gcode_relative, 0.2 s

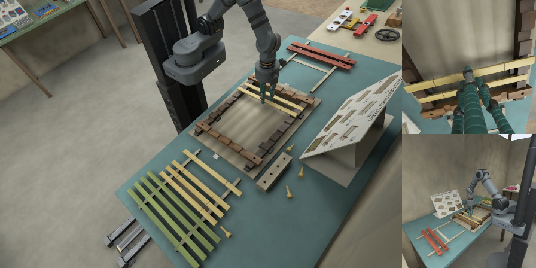R 444 105 42, 0 1 -100, -86 -50 -1, 30. Base. Camera 898 -584 869, -53 33 -78, 70 69 -18

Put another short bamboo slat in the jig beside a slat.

G91 G1 X-0.4 Y-0.5 Z-5.3 A-0.3 B-0.1 C0.5 S19.9
